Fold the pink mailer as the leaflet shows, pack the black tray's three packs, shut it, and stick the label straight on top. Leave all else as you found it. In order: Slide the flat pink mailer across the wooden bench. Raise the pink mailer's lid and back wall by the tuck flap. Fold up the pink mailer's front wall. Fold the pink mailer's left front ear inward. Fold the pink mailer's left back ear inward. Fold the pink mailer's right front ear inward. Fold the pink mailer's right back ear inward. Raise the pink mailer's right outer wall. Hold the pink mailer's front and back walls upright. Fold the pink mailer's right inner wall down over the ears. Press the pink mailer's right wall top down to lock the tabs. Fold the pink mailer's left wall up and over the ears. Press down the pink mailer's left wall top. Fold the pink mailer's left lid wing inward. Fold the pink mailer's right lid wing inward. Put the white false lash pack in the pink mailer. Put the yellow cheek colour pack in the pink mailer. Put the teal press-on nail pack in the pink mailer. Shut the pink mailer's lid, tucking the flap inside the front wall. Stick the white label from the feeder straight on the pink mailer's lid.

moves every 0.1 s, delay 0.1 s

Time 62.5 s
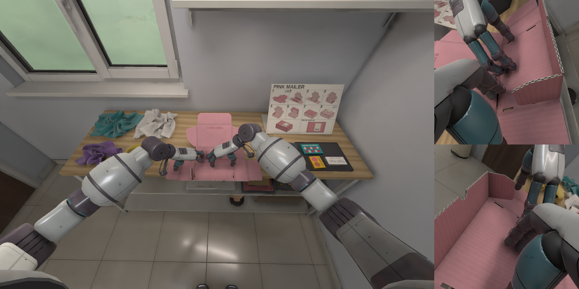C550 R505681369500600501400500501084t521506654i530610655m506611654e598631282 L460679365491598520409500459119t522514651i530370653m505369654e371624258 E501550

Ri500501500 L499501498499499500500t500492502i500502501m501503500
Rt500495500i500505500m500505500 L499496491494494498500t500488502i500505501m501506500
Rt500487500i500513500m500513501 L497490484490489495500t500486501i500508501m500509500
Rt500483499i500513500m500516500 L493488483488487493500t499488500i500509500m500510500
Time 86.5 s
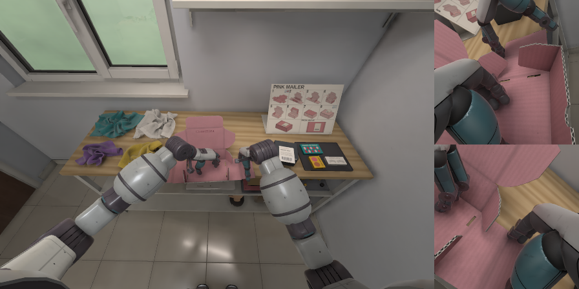C550 R534680362502599486486514598119t521486652i530628654m505633654e582653244 L485682361499600500417499444072t521489653i530396655m506395655e388634265 E501550

R500494502
R500488505m500493501
R500484506 Li500498500m500503500
R500487505
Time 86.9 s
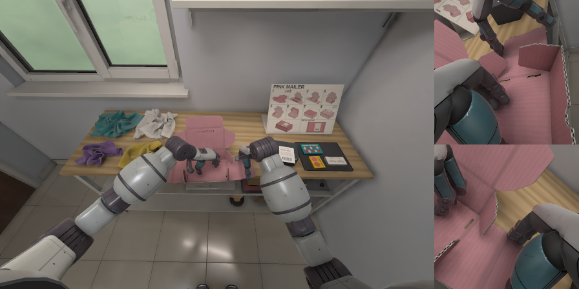C550 R534676363502599485486515598119t521486652i529626655m506627655e582653245 L485681361499600500417499444072t521489653i530396655m506395655e388634264 E501550

R500493503m500503500
Rm500504499
Rm500504499 Li500498500
hold
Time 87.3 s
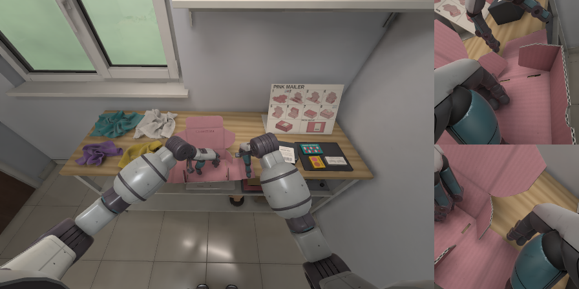C550 R534673364502599485486515598119t521486652i529626655m506629655e581652248 L485682361499600500417499444072t521489653i530396655m506395654e388634265 E501550

R501502501499498502500 L492505499498499503500
R502502503499492507500 L481499500498497503500
R503502504499488511500 L474498501
R504502504499487512500 L478503501499497501500
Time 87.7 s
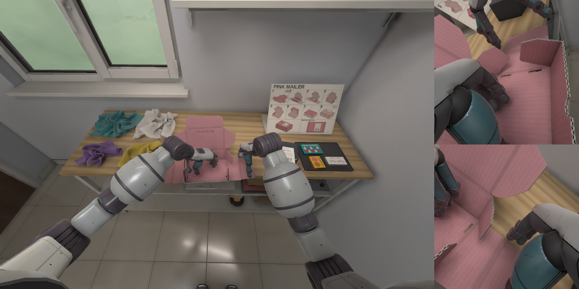C550 R534674364497599484478515596119t521486652i529626655m506630654e583652248 L480681361497600499418497443072t521489653i530394655m506398655e386633263 E501550

R503503503499486513500 L486511500i500501500m500498500
R504504504499486513500 L494517499i500502500
R504505504499486513500 L496520499m500498500
R504505506499487513500
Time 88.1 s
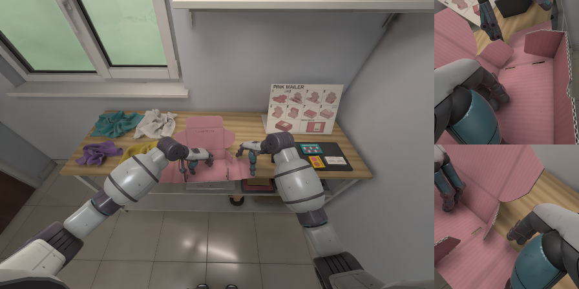C550 R535674367484597480457511589119t521486652i529626655m506630654e588650251 L476682362500600500419500441072t521489653i530394654m506398654e383632262 E501550

R503505507499487513500 Li499504501m500497501
R503504507499487513500 L496519499
R502503506499489511500 Lm499496501
R501501505499494506500 Li499505500
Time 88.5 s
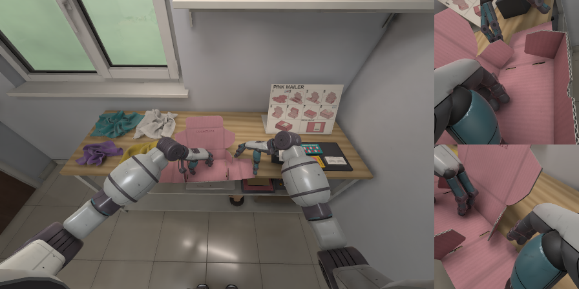C550 R536675368471592475439502579119t521486652i529626655m506630654e592648254 L476682362500600500419500441072t521489653i530394655m506398654e383632262 E501550

Lm499495501
Lt501499500
Lt501499501i499506501
Lm500494502
Lt501499501
R500500504
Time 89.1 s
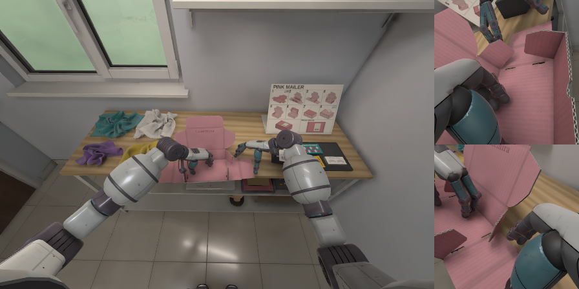C550 R536675368469591473436501577119t521486652i529626655m506630654e592647256 L476682362500600500419500441073t521488653i530394655m506397654e383632262 E501550

Li499507500
Lm500494501
Li499508500
L496520499t501499500m500493502
R499501502
R494499496503496497500 Li499509500
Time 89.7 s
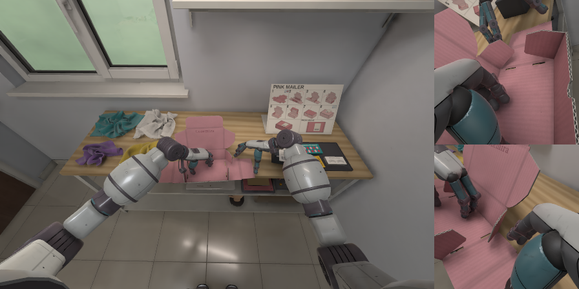C550 R536675368469591473436501577119t521486652i529626655m506630654e592647256 L476682362500600500419500441073t521489654i530394655m506397654e383632262 E501550

R488497489507492493500
R485497488509490491500 Lt501498500m499492502
R486499491509490491500 Li498509500
R486500496509490491500
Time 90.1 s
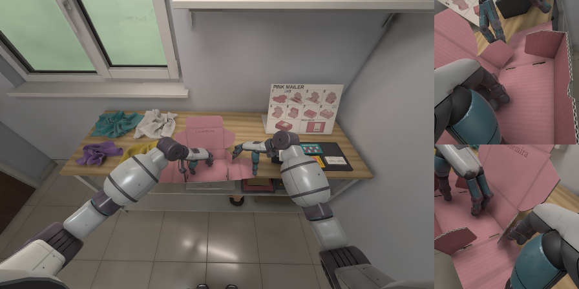C550 R532674365479595479430500571119t521486652i529626655m506630654e593647254 L476682362500600500419500441073t521489653i530394655m506397654e383632262 E501550

R485500499509490492500e499500501 Li498510500m500491502
R483501501509489493500e497500504 Lm500491502
R483502502508489493500i501506498
R489502503505493495500i501507498 Lt501497500
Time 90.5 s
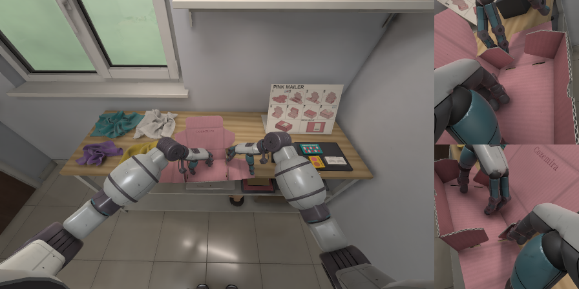C550 R527674363493599491420500560119t521486652i529625655m506630654e593647254 L476682362500600500419500441072t521489653i530395655m506397654e383632262 E501550

R495501503i501507498 Li499510499m500490501
Ri501506498
Lm499490502
Ri501502499
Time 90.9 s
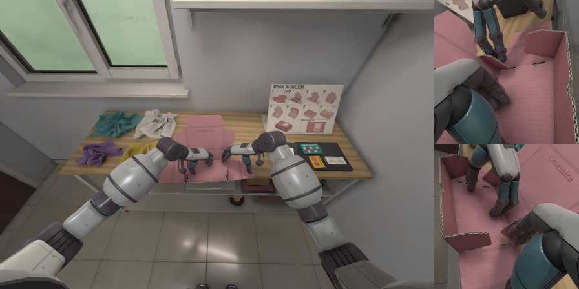C550 R524674363498600495416501555119t521486652i530631653m506630654e593646256 L476682362500600500419500441072t522489653i529396654m506396654e383632262 E501550

Li500508500
R499503502i501500500
Ri500499500 Li500507501
hold
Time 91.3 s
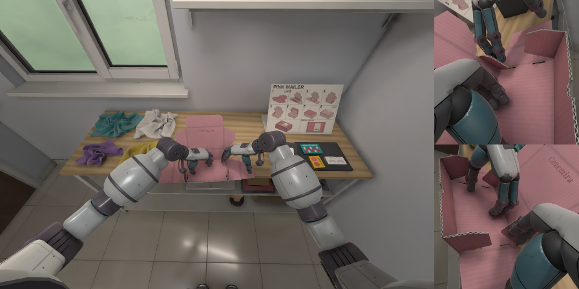C550 R524674364497600495417500555119t521486652i531632652m506630654e593647256 L476682362500600501419500441071t522489653i529397654m506396654e383632262 E501550

R500502502i499499500
Ri499499501 Li501506500m499491502
Ri499498501 Lt500497501
Ri500499500 Li501505500
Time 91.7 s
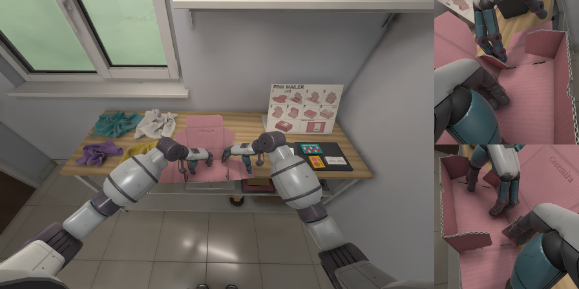C550 R524674363497600495416500555119t521486652i530630653m506630654e593647255 L476682362500600501419501441071t522488653i529398655m506395654e383632262 E501550

Lm498491502
hold
Ri500501500 Li501504500
R494503502503496498500 Lt500498500
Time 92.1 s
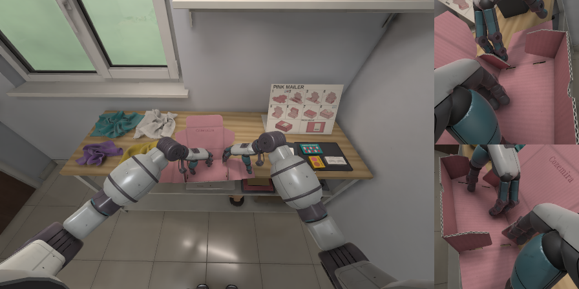C550 R524674363497600495416500555119t521486652i530629653m506630654e593647255 L476682362500600500419500441071t522488654i529397655m506395654e383632262 E501550

R485505501507492496500i500499500 Lm498492502
R480506503509489495500
R482508507510487495500i500501500 Lt499498499i501503500m497492502
R488509513511487495500 Li501503501
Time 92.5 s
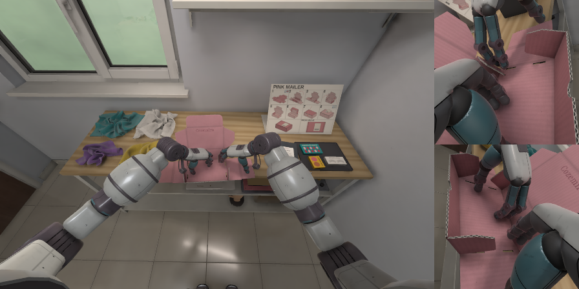C550 R520675364502600503412500547119t521486652i530628653m505629655e593647256 L476682362499600501419500441071t522488654i530397654m506395654e383632262 E501550

R493510516511488495500m501502500
R496508514508491497500
Li501502500m498493502
Lm498494502
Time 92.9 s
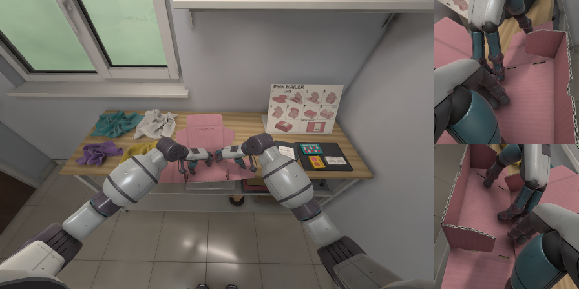C550 R516678369507598519405500531119t521486652i530630653m506630655e593645259 L476682362500600501419501441072t522488653i530397655m505394655e382632261 E501550

Rm499502500 Li501501500m499495502
hold
R501498498497503501500 Lt499498501m499496502
R502493492492508503500m499501499 Lt498498501i501501500
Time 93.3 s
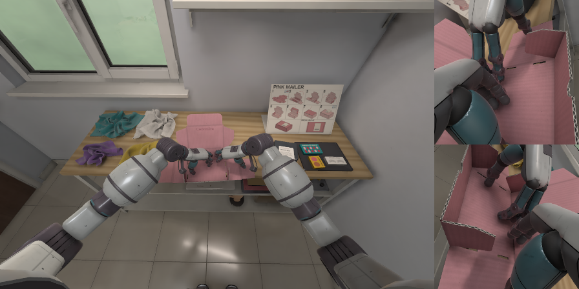C550 R516678369506598519405500531119t521486652i530630653m506631655e593645259 L476682362500600501419501441072t522488653i530397655m505393655e382632261 E501550

R505490489489512504500 Li501500501m499497502
R508490489488513505500 Li501500500
R513492493488513506500e498504492 Li501499500m499497502
R519494497488513507500m500499500e499503493 Lm499498502
